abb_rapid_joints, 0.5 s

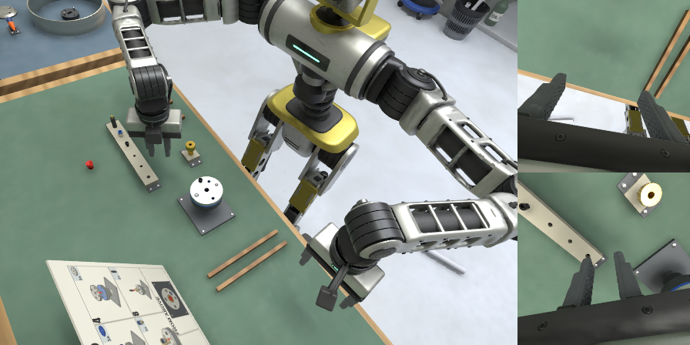R joints 81 41 -82 107 -96 94 19, 423 -147 98, 0 0 -100, -73 68 0, 26. L joints 101 67 -93 104 -84 96 -148, 422 331 172, 0 0 -100, -10 -100 0, 90. Torso joints 431. Base. Camera 699 308 756, -50 -31 -81, -67 73 14
T_ROB_R: MoveAbsJ [80.8,40.6,-81.9,107.0,-96.2,93.8,18.6], vmax, fine, tool0;
T_ROB_R: g_MoveTo 26.3;
T_ROB_L: MoveAbsJ [101.4,67.1,-93.3,104.3,-84.1,95.7,-148.2], vmax, fine, tool0;
T_ROB_L: g_MoveTo 89.8;
Set_torso [430.9];
Set_base [0.0,0.0,0.0];

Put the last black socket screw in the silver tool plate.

T_ROB_R: MoveAbsJ [79.5,49.7,-83.5,106.3,-97.2,90.3,-47.1], vmax, fine, tool0;
